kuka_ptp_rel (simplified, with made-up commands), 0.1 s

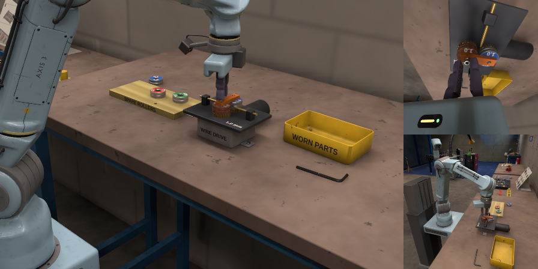R joints 53 16 37 96 -35 83 28, 474 -185 112, 1 -1 -100, 91 41 1, 15. Torso joints 458. Camera -308 -804 478, 68 59 -43, 66 -75 2

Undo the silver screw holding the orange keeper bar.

PTP_REL {A1 -1.64, A2 0.06, A3 -2.37, A4 -0.47, A5 0.82, A6 0.36, A7 10.42}
